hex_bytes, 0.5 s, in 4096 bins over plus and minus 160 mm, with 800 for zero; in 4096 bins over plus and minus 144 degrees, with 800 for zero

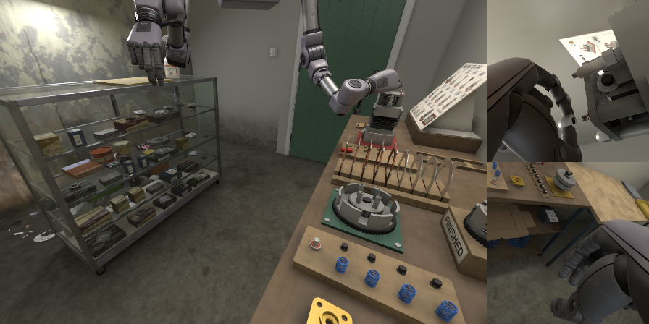R -227 56 592, 0 100 0, 15 0 -99, 24, tips 15 27 124, 22 66 126, 5 66 125, -11 41 66, -27 38 60. L 582 93 877, 53 0 85, -81 30 51, 3, tips 16 -33 108, 22 -57 110, 5 -45 63, -12 -43 56, -28 -40 51. Base. Camera 1143, 0 46 89, 100 -1 0

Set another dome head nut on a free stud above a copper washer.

800800800800800800BFB8008008008008008008008008008008008008008008008748397D68087FD814FFF800800800800800800800800800800800800800800800800800800
